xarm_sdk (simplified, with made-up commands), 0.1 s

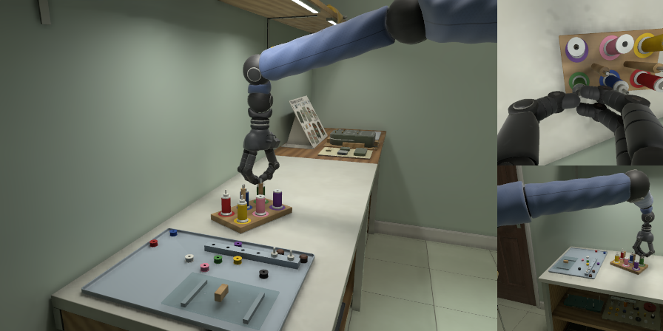R 800 -776 87, 1 2 -100, 54 84 2, 0, tips 0 -11 158, 15 9 160, -15 5 159. Base. Camera 408 299 450, 36 -90 -26, -93 -37 -1
arm.set_servo_cartesian([800.4, -776.5, 87.5, 179.0, -0.1, 147.4])
arm.set_gripper_position(0)
arm.move_thumb(0.0, -11.3, 158.3)
arm.move_index(15.2, 9.1, 160.1)
arm.move_middle(-15.2, 5.1, 158.6)
base.move(0.0, 0.0, 0.0)

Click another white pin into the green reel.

arm.set_servo_cartesian([800.4, -776.3, 86.9, 179.0, 0.0, 147.4])
arm.move_thumb(0.0, -14.3, 158.3)
arm.move_index(15.2, 11.1, 160.1)
arm.move_middle(-15.2, 8.1, 158.6)
